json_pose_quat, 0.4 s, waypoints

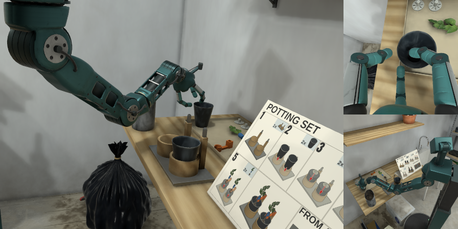R 781 131 994, 65 -7 -76, -61 -64 -46, 40, tips 0 -28 152, 25 14 153, -24 14 152. Base. Camera -228 -717 1367, 68 66 -32, 71 -70 7
{"arm": {"position": [0.781, 0.131, 0.994], "rotation": [0.117, -0.846, 0.405, -0.327], "gripper": 0.040, "thumb": [0.000, -0.028, 0.152], "index": [0.025, 0.014, 0.153], "middle": [-0.024, 0.014, 0.152]}, "base": [0.000, 0.000, 0.000]}

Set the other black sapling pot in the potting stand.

{"arm": {"position": [0.790, 0.132, 0.965], "rotation": [0.118, -0.846, 0.405, -0.328], "gripper": 0.039, "index": [0.024, 0.014, 0.152], "middle": [-0.024, 0.015, 0.152]}}
